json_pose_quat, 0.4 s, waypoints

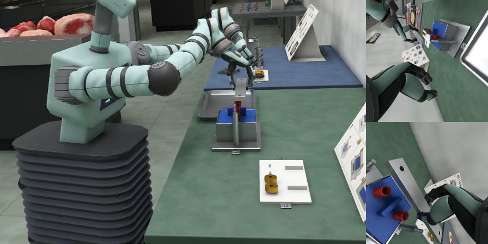R 585 -25 178, 6 -35 -94, 99 17 0, 26, tips 13 21 104, 20 60 105, 6 60 105. L 573 257 199, 58 20 -79, -34 94 0, 22, tips 13 -22 105, 20 -56 105, 6 -57 106. Base. Camera 891 -1467 558, -31 90 -31, 95 31 -6
{"right": {"position": [0.585, -0.025, 0.178], "rotation": [0.138, 0.635, 0.752, -0.114], "gripper": 0.026, "thumb": [0.013, 0.021, 0.104], "index": [0.020, 0.060, 0.105], "middle": [0.006, 0.060, 0.105]}, "left": {"position": [0.573, 0.257, 0.199], "rotation": [0.321, -0.162, 0.932, 0.054], "gripper": 0.022, "thumb": [0.013, -0.022, 0.105], "index": [0.020, -0.056, 0.105], "middle": [0.006, -0.057, 0.106]}, "base": [0.000, 0.000, 0.000]}

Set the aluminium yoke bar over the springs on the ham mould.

{"right": {"position": [0.565, 0.003, 0.165], "rotation": [0.136, 0.635, 0.752, -0.114], "gripper": 0.011, "thumb": [0.016, 0.050, 0.092], "index": [0.018, 0.043, 0.100], "middle": [0.005, 0.045, 0.099]}, "left": {"position": [0.572, 0.257, 0.199]}}
